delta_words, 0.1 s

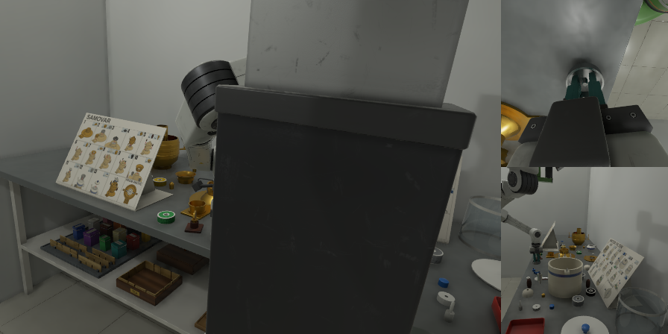R -45 450 816, 0 100 0, -20 0 -98, 18. Base. Camera 469, 2 28 96, 100 -9 0

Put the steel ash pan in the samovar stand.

R right 0 close 17 B500500500
